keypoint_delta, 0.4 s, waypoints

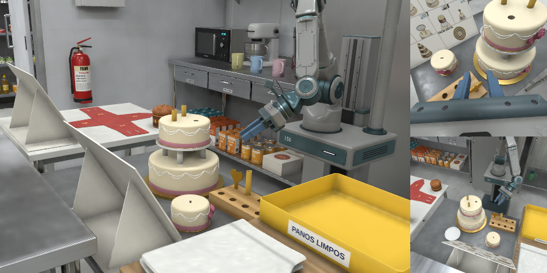R 128 354 1181, -79 61 -5, -7 0 100, 30. Base. Camera 557, 1 29 96, 100 -2 0

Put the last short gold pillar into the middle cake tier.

R566560461506501482496500481 B500500500
